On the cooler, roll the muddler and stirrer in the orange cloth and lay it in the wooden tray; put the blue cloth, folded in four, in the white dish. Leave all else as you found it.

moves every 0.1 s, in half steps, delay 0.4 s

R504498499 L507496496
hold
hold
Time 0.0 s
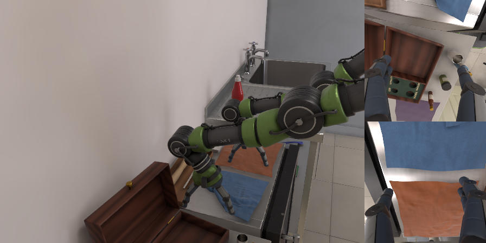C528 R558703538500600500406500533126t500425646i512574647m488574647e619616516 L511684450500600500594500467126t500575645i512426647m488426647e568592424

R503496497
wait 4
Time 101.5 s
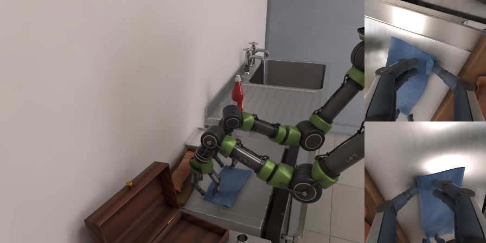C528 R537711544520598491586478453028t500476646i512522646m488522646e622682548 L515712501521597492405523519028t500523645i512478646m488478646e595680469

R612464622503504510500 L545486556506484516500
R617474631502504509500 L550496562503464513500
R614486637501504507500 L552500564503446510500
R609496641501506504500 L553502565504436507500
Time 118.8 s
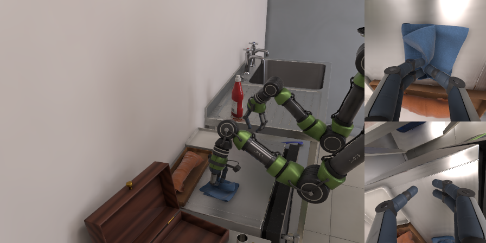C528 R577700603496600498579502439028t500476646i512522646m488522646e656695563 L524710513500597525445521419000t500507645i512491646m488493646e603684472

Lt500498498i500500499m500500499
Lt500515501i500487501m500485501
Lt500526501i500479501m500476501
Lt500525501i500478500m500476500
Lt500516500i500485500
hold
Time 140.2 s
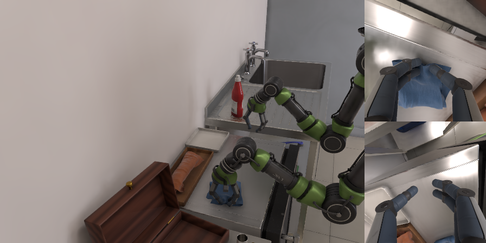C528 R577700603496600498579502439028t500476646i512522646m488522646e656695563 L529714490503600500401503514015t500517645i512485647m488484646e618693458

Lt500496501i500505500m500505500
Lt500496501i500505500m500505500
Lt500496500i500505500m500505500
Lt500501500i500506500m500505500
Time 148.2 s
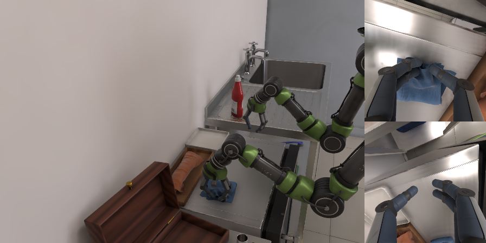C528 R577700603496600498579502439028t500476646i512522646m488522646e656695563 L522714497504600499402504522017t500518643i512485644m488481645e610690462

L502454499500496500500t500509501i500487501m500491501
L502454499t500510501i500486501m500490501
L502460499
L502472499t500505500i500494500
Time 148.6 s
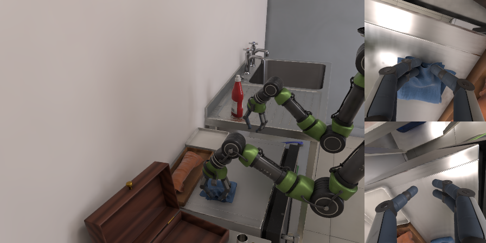C528 R577700603496600498579502439028t500476646i512522646m488522646e656695563 L522712497504600499402504522021t500520644i512484646m488480646e610690462

Lt500502500
hold
hold
hold
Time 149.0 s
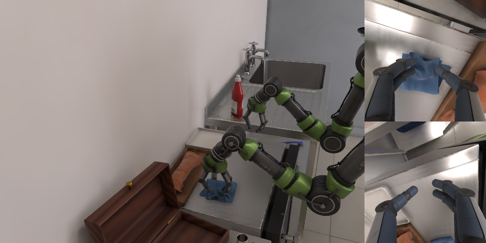C528 R577700603496600498579502439028t500476646i512522646m488522646e656695563 L522705497504600499402504520040t500529645i512472647m488472647e607689463

R489498475501510502500t500497499i500503500m500503500 L503482476501494504500
R477496449501520504500 L503462451504486507500
R459494414501532507500t500498500 L504436415505476512500
R448494389499540511500 L506420393506470513500
R439494376498546513500 L506412377507466515500
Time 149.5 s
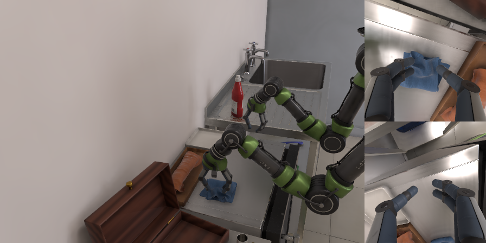C528 R577700603496600498579502439028t500476646i512522646m488522646e656695563 L522704497504600499402504520043t500531645i512470647m488471647e607688463

R437494370496550514500 L506412369507464515500
R435492369496550514500 L507424360509462516500
R434492367496552514500 L507438354510460515500
R434492367493550514500 L508452349511458517500
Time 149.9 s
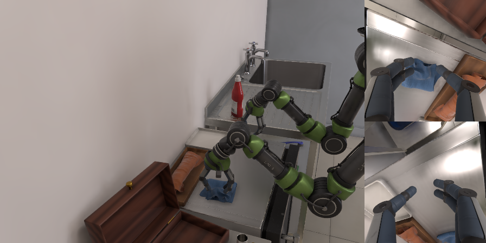C528 R571699592492600499569504428033t500474645i512525646m488525646e654695559 L522696486499600502400499509043t500531645i512470647m488471647e607689460

R434494367493550514500 L506460350513458515500
R435494369492550515500 L506468366512462514500
R435498369492550515500 L506472390509470511500
R437504370489548515500 L506482430506480508500
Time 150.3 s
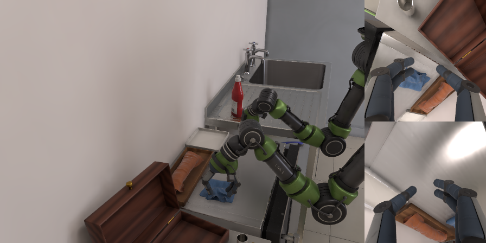C528 R560698571485599500546507411033t500474646i512525646m488525646e648694553 L522683464489599506401490488043t500531645i512470647m488471647e607690453

R438512372489544515500
R438520374490536516500
R440524377493530516500
R448524392495522515500
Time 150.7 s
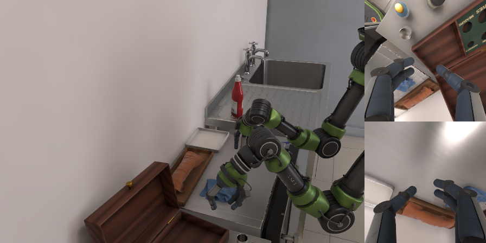C528 R549698549477597502518506402033t500474646i512525646m488525646e637690545 L523677442480597510407484466043t500531645i512470647m488471647e608690445

R459518412495518512500
R475512445
R488504473
hold
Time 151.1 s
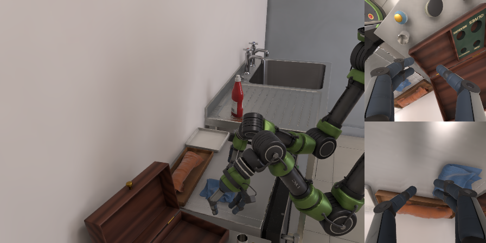C528 R538701528470595503496502400033t500474646i512525646m488525646e628684536 L523676437477597510409483462043t500531645i512470647m488471647e608690443

hold
R503500500
hold
hold
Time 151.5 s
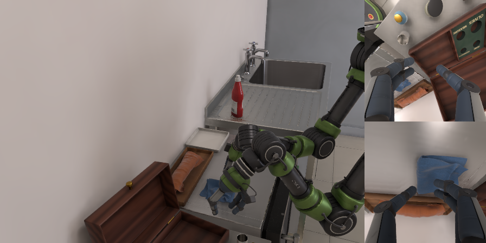C528 R532703516465594504488500401033t500474646i512525646m488525646e624680530 L523676437477597510409483462043t500531645i512470647m488471647e608690443

hold
R504500505 L504498505
hold
hold
hold
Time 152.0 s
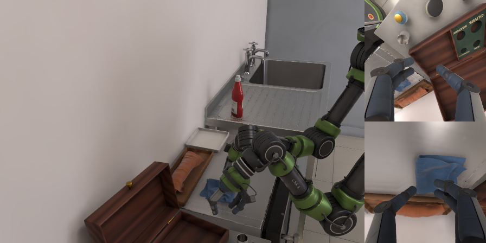C528 R532703516465594504488499401033t500474646i512525646m488525646e624680530 L523676437477597510409483462043t500531645i512470647m488471647e608690443

hold
R495510504496506501500
R490524506492514499500
R483536511486520499500
R482542513486524499500
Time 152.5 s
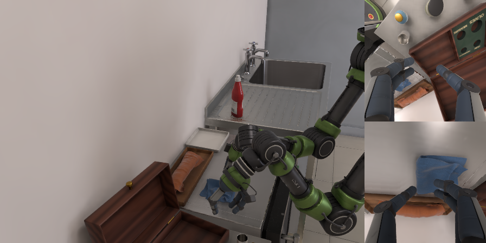C528 R532704516465594504488499401033t500474646i512525646m488525646e624680530 L523676437477597510409483462043t500531645i512470647m488471647e608690444

R487540509489520499500
R494534505492516499500
R500526503
R501518502
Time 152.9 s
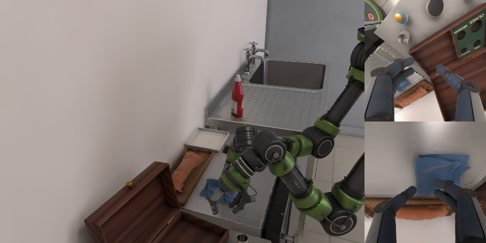C528 R531707517466594502482496402033t500474646i512525646m488525646e623679531 L523676437477597510409483462043t500531645i512470647m488471647e608690444

R501512502
R501504502
L501498502
hold
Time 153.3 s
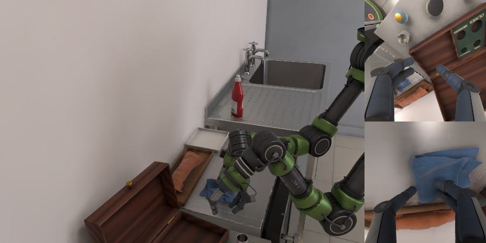C528 R529713518466594501472491404033t500474646i512525646m488525646e621678532 L523676437477597510409483462043t500531645i512470647m488471647e608690444

Rt500499500
hold
R502502499t500505500i500495500m500495500
R499502493
R499502490
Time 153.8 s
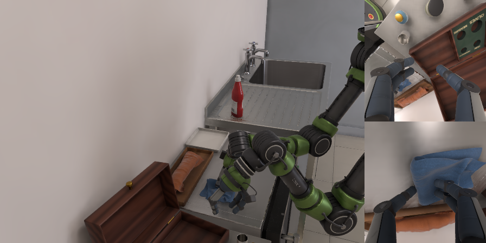C528 R529714518466594501472490405033t500474645i512525646m488525646e621678532 L523676437477597510409483462043t500531645i512470647m488471647e608690444

R498502488500500500500t500505500i500495500m500495500
R499502490t500505500i500496500m500495500
R501502492t500505500i500496501m500495500
R499502493t500505500i500497501m500495500
R500502494t500505500i500497501m500495500
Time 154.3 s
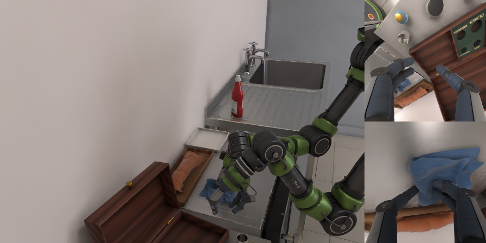C528 R528714517466594500472490405025t500478645i512521646m488521646e621678531 L523676437477597510409483462043t500531645i512470647m488471647e608690444

R500502494t500505500i500497501m500495500
Rt500505500i500497501m500495500
Rt500505500i500497501m500495500
Rt500506500i500497501m500495500
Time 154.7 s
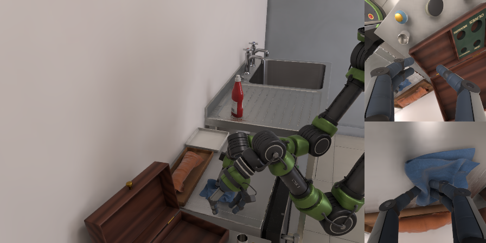C528 R528714515466594500471490405014t500484645i512515646m488515647e620677531 L523676437477597510409483462043t500531645i512470647m488471647e608690444

Rt500506500i500496501m500494500
Rt500502499i500495500m500494499
Ri500500499m500492499
Ri500500499m500492498
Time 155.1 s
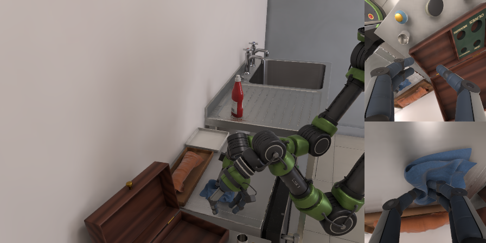C528 R528714514466594500471490405006t500488646i512511646m488511647e620677530 L523676437477597510409483462043t500531645i512470647m488471647e608690444

R505500509502498499500t500504499i500499500m500495499
R511492519503496497500t500508497i500495499m500495497
R517482530505492496500t500512495i500492498m500493496
R520476536505488496500t500514494i500489496m500490495
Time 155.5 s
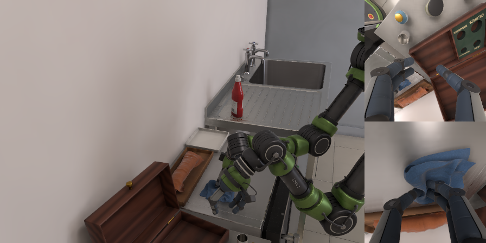C528 R528714514466594500472490405003t500488647i512509647m488508648e620677530 L523676437477597510409483462043t500531645i512470647m488471647e608690444

R517476533505486496500
R513484521
R506490510
hold
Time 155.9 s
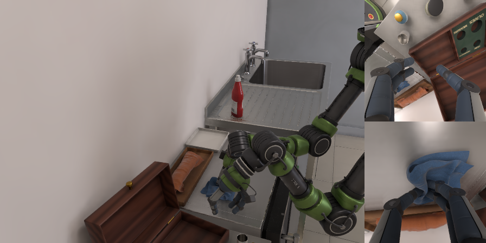C528 R529712517468595501474492404001t500489646i512509647m488506647e621677531 L523676437477597510409483462043t500531645i512470647m488471647e608690444

hold
hold
hold
hold
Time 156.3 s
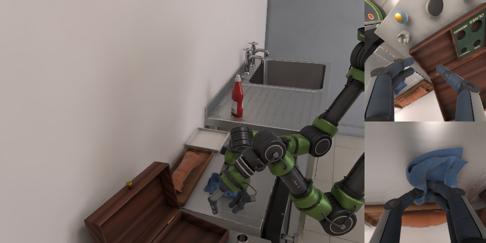C528 R531710520469595501479494402001t500489646i512508646m488506647e622679533 L523676437477597510409483462043t500531645i512470647m488471647e608690444

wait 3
R514496522503496497500
R525496547505490493500
R539494577507484489500
R549494598507480486500
R555494608507478484500
R558496614509476482500
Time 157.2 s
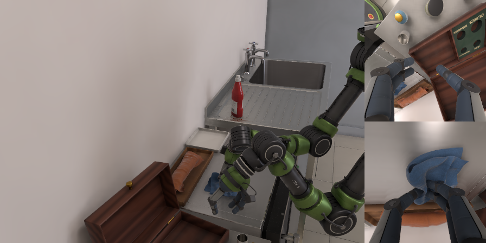C528 R531710522470595501480495402001t500489646i512508646m488506647e622679533 L523676437477597510409483462043t500531645i512470647m488471647e608690444

R559496615509474482500
R560496617509474482500
R557494617507472484500
R555494614507470484500
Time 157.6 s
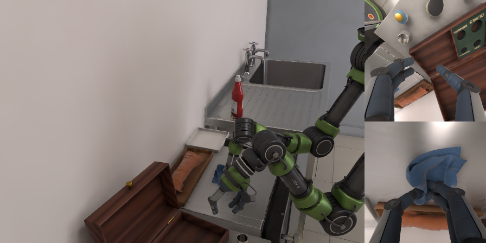C528 R539709537477597501491499400001t500489646i512508646m488506647e628684539 L523676437477597510409483462043t500531645i512470647m488471647e608690444

R545494606507462486500
R536494598505454488500
R528494592505446490500
R523494588503442492500
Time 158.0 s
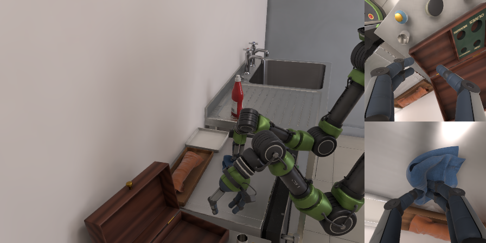C528 R548708556486599503506503400001t500490646i512508646m488506647e634688547 L523676437477597510409483462043t500531645i512470647m488471647e608690444

R517494585503440495500
R509492584503440495500
R493490582503440497500
R477488578503440497500
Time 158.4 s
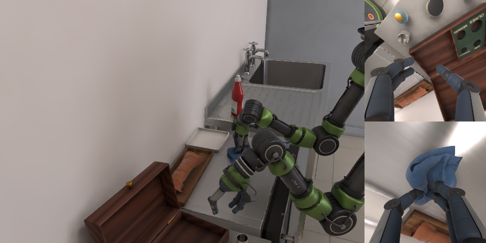C528 R554708572493600502532505406000t500490646i512508646m488506647e640691553 L523676437477597510409483462043t500531645i512470647m488471647e608690444

R462486572504440499500
R449486570504444502500
R432486566505454506500
R418488562506464510500
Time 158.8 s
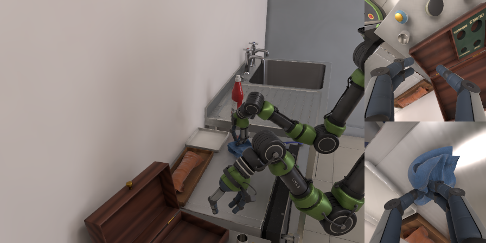C528 R554707586495600502562504422000t500490646i512508646m488506647e643692558 L523676438477597510409483462043t500531645i512470647m488471647e608690444

R405492555509476513500
R400496549509484516500
R404500542510490518500
R415504536510494518500
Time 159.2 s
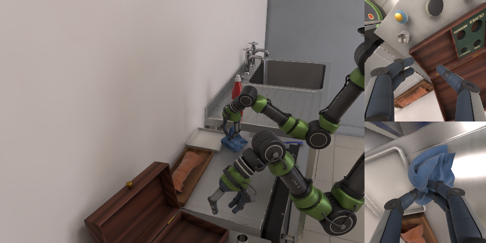C528 R545705597494600502583506444000t500490646i512508646m488506647e638690563 L523676438477597510409483462043t500531645i512470647m488471647e608690444

R424510531507498518500
R431514527506500516500
R440518525506500513500
R449522520505500512500
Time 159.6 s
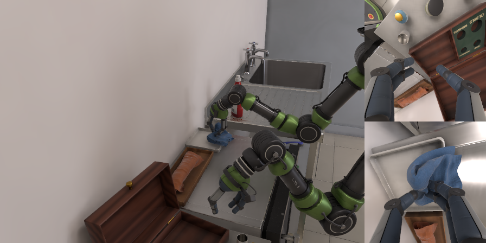C528 R529705605486599506587515453000t500490646i512508646m488506647e629685568 L523676438477597510409483462043t500531645i512470647m488471647e608690444

R463524516
R473520512504500507500
R485512507
hold
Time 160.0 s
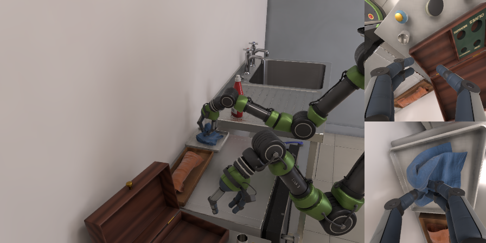C528 R517707610478597509586524454000t500490646i512508646m488506647e624681570 L523676438477597510409483462043t500531645i512470647m488471647e608690444

hold
hold
hold
hold
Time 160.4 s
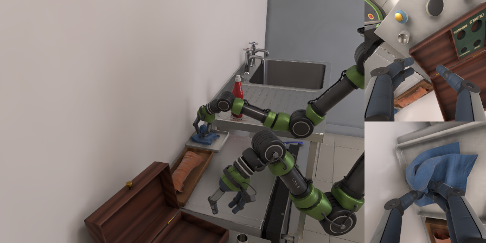C528 R512710612475596511585527455000t500490646i512508646m488506647e622679571 L523676438477597510409483462043t500531645i512470647m488471647e608690444

R502500499
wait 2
Rt500510495i500494497m500493496
Rt500502498i500501499m500501498
Rt500493499i500508500m500510499
Rt500490500i500510500m500513500
Rt500489501i500510501m500513501
Rt500494501i500506501m500507501
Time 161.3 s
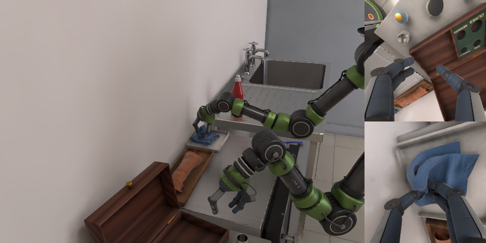C528 R512711611474596511585528455000t500490646i512508646m488506647e622680571 L523676438477597510409483462043t500531645i512470647m488471647e608690444

hold
hold
hold
hold
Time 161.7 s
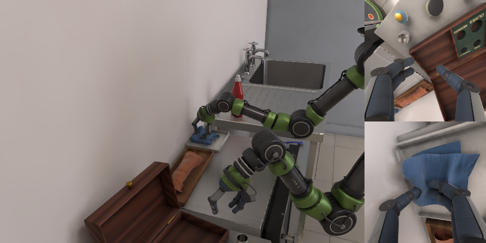C528 R512711611474596511585528455017t500482645i512517646m488517646e622680571 L523676438477597510409483462043t500531645i512470647m488471647e608690444

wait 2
R504492499
R504482499
R507468496
R512456495
R519440492499500498500
R535428486496500495500
R553416479496502493500
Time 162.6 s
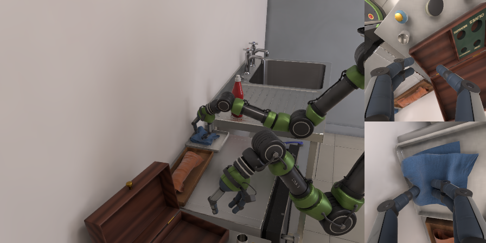C528 R512710611474596511585528455022t500480646i512519647m488519647e622680571 L523676438477597510409483462043t500531645i512470647m488471647e608690444

R572410473495504491500
R589414466494504490500
R605424460494506490500
R617438458494506490500
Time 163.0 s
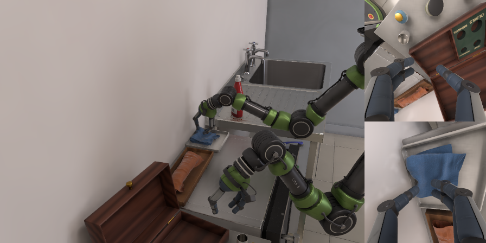C528 R515701610475596510585527455022t500480646i512519647m488519647e622680570 L523676438477597510409483462043t500531645i512470647m488471647e608690444

R624450457495506491500
R618456460495506491500
R604464464
R576474472495504494500
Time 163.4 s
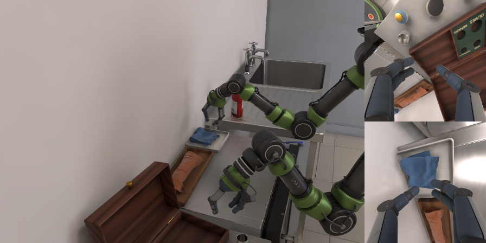C528 R528688605480598508585522452022t500480646i512519647m488519647e624682569 L523676438477597510409483462043t500531645i512470647m488471647e608690444

R545486485
hold
R507498499
hold
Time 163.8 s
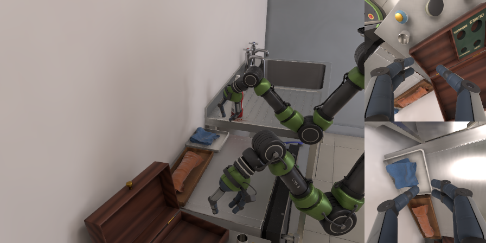C528 R546680599484598507584517449022t500480646i512519647m488519647e631686567 L523676438477597510409483462043t500531645i512470647m488471647e608690444

hold
R480510514
R455524530501500502500
R424540549
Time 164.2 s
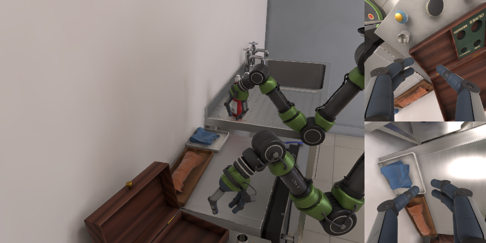C528 R552678597486599505584515448022t500480646i512519647m488519647e633687566 L523676438477597510409483462043t500531645i512470647m488471647e608690444

R401552563
R389560571503498503500
R385566574
R389572571
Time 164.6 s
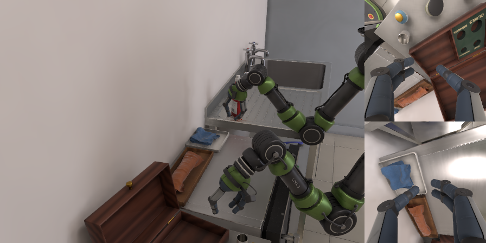C528 R549680598486599505584515448022t500480646i512519647m488519647e632686567 L523676437477597510409483462043t500531645i512470647m488471647e608690444

R397576561503498503500
R420574545
R445566528503498503500
R470554515
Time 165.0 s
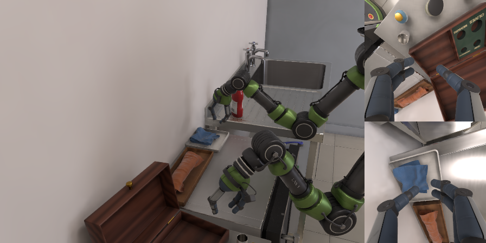C528 R532689609486599506584515448022t500480646i512519647m488519647e625681571 L523676438477597510409483462043t500531645i512470647m488471647e608690444

R488544508501498502500
R497538503
R501536502
R502530499501498502500
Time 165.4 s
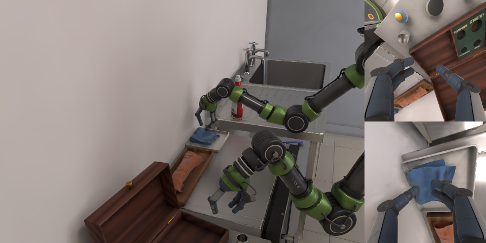C528 R517701617485599506585516449022t500480646i512519647m488519647e618675575 L523676438477597510409483462043t500531645i512470647m488471647e608690444

R502524499
R502514499
R503504500
R503490500
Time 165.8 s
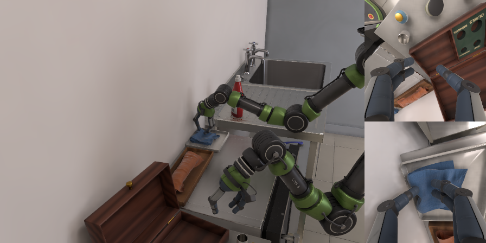C528 R515708618485599507585517450022t500480646i512519647m488519647e618675575 L523676438477597510409483462043t500531645i512470647m488471647e608690444

R503474500
R504458499
R509444498500502500500
R523430491498504501500
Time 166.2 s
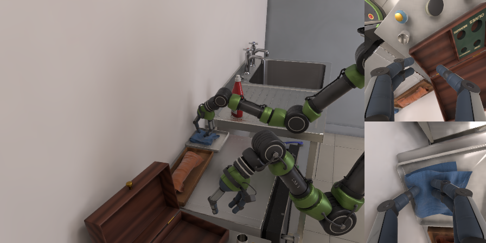C528 R515712618484599507585517451022t500480646i512519647m488519647e618676575 L523676438477597510409483462043t500531645i512470647m488471647e608690444

R543420482
R566414470497504500500
R583414458499504498500
R598420445
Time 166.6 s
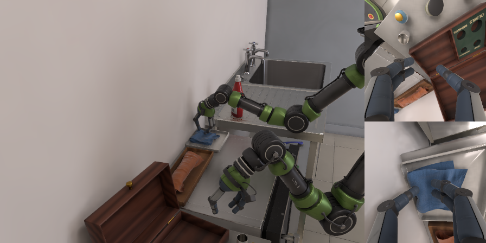C528 R516706618484598507585517451022t500480646i512519647m488519647e618675575 L523676438477597510409483462043t500531645i512470647m488471647e608690444

R607432438
R612442431497500497500
R611448429
R599456434
